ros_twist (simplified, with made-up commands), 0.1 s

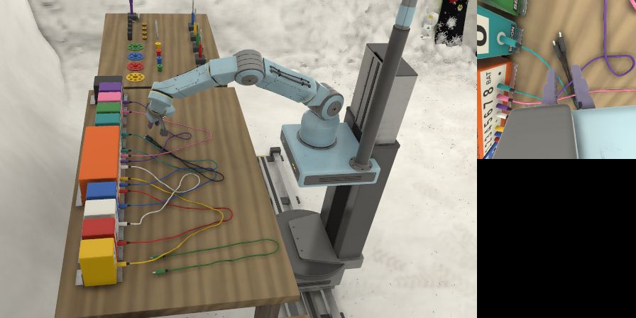R 723 -44 95, 23 -35 -91, -85 -53 -1, 21. Base. Camera 712 1485 1138, -17 -77 -62, -98 16 7

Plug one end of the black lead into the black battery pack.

twist: {linear: {x: 0.078, y: -0.145, z: -0.064}, angular: {x: -0.01, y: -0.01, z: 0.06}}
gripper: {position: 0.016}
cmd_vel: {linear: {x: 0.000, y: 0.000}, angular: {z: 0.00}}
